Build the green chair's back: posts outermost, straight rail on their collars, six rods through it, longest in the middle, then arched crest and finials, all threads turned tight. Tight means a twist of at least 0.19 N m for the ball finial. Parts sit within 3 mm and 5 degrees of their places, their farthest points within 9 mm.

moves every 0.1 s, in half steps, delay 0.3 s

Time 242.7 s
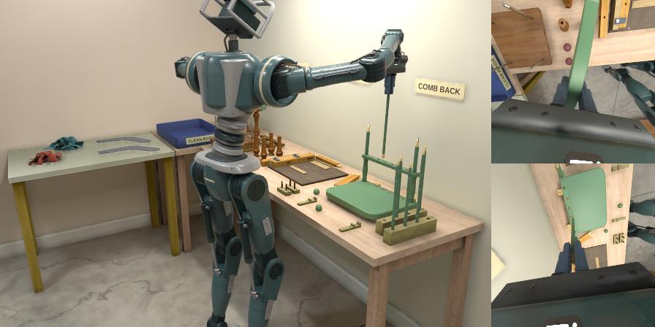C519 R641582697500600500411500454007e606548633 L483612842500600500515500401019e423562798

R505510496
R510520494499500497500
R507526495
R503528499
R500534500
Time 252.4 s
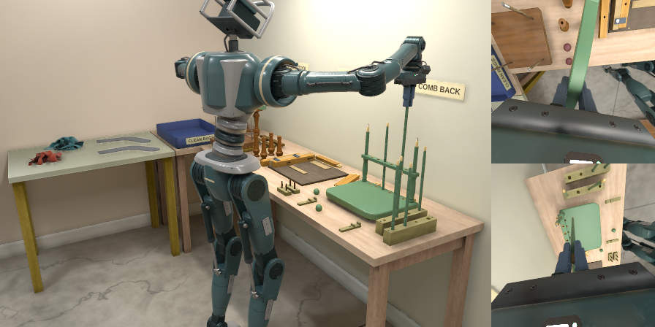C519 R647586661500600500411500453007e599554607 L483612842500600500515500401019e423562798

R500496568
R500514538
R499516515
hold
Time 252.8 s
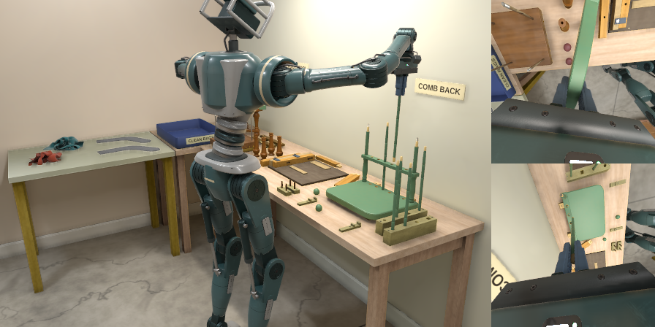C519 R646580683500600500411500453007e605551625 L483612842500600500515500401019e423562798

R500502500
hold
hold
hold
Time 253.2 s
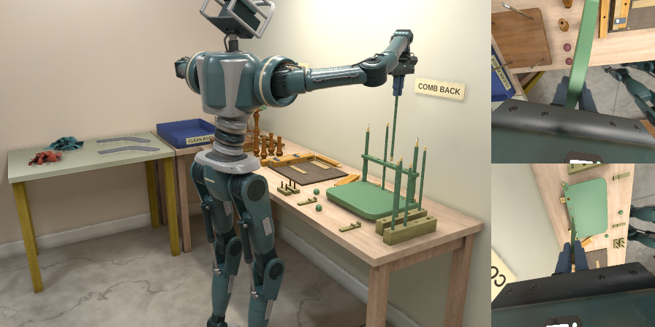C519 R646582688500600500411500453007e606551628 L483612842500600500515500401019e423562798

R501510498
R501522498498500499500
R503530499
R500532500
R500544500
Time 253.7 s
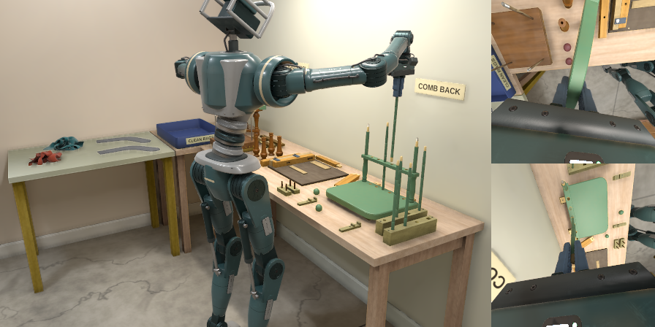C519 R646584688500600500412500453007e606552628 L483612842500600500515500401019e423562798

R500560500
R501578498e499522488
R501590498e497524485
R499590497
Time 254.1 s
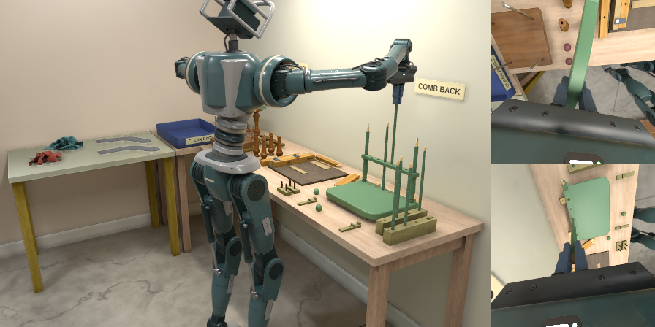C519 R646592688500600500412500453007e606554627 L483612842500600500515500401019e423562798

R500582500498502499500
R500562500
R500542500
R501530498
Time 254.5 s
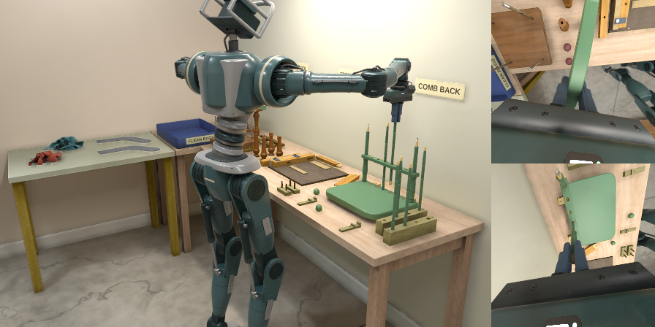C519 R646611688500600500412500453007e605560624 L483612842500600500515500401019e423562798

R501528498
R502538496
R503548495
R503558495
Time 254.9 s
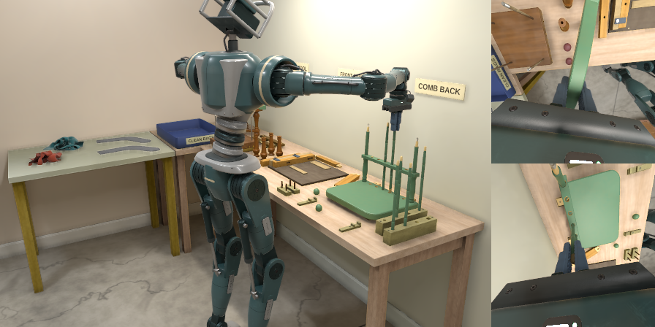C519 R646617688501600499411500454007e605563625 L483612842501600500515500401019e423561798

R504568493
R504570493
hold
R511510501 L511500501
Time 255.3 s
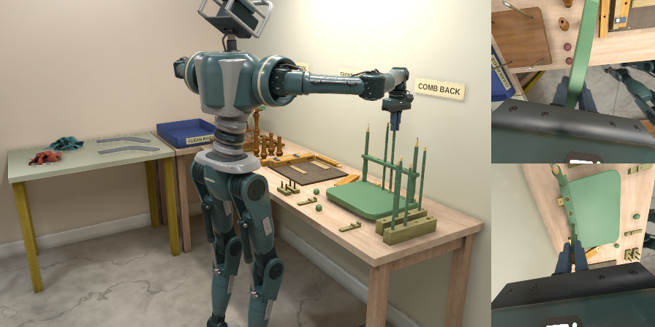C519 R646617688501600499411501454007e605563625 L482612842501600500515500401019e423561798

hold
hold
hold
hold
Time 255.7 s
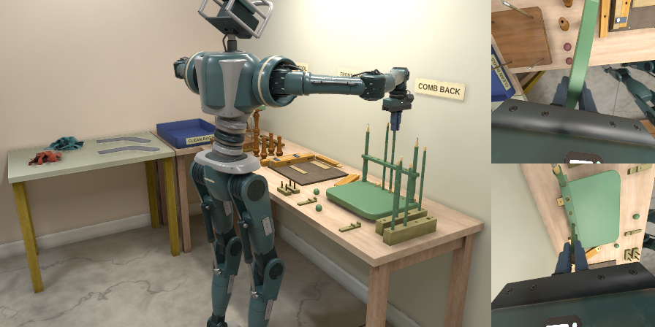C519 R647617688500600499411500454007e605563625 L483613842500600500515500401019e423562798

R499504497501500498500
R495500497502500496500
R494502499
R496508500
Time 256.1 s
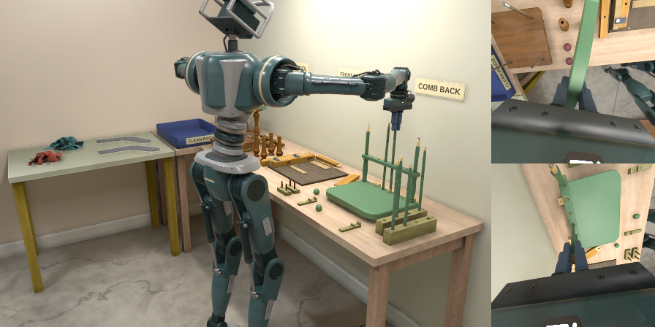C519 R647617688500600499411500454007e605563626 L483612842501600500515500401019e423562798

R500514500
R500520500
L503500499
hold
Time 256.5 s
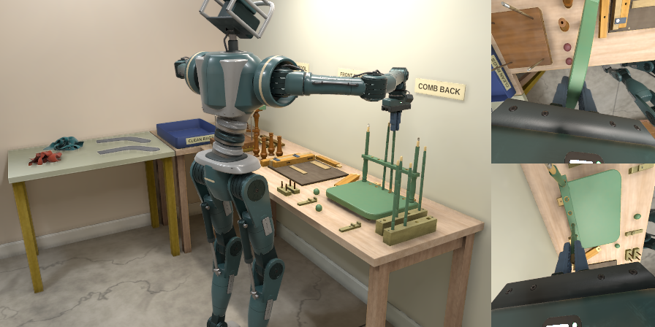C519 R646617688502600500411502454007e605563624 L483612842501600500515500401019e423562798

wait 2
R501512498
R501504498
R503496499
R500490500
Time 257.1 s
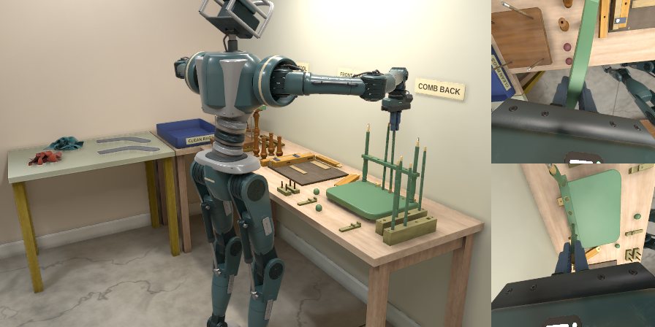C519 R646617688502600500411502454007e605563624 L483612842501600500515500401019e423562798

R499488502
hold
R500498500
hold
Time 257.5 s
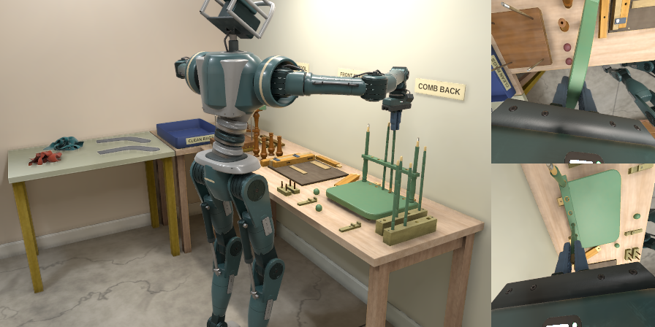C519 R646616688502600500411502454007e605563624 L483612842500600500515500401019e423562798

hold
R500502500
R502506501
R502510501
R500512500499500502500
R500514500
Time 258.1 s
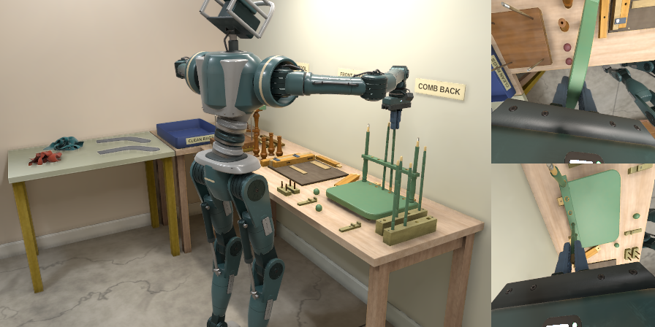C519 R646616688502600500411502454007e605563624 L483612842500600500515500401019e423562798

R500514500
hold
hold
hold
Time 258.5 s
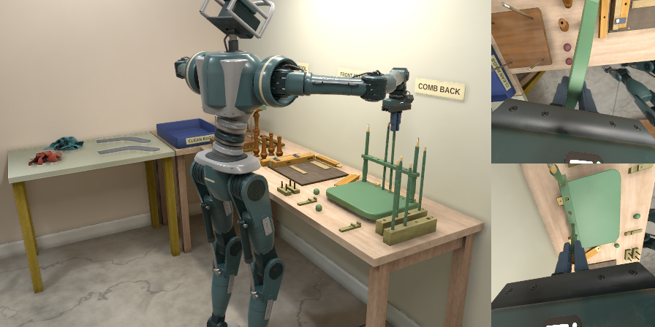C519 R646618688501600500411501454007e605563624 L483612842500600500515500401019e423562798

R501512498
R501520498
R501526498
R501528498
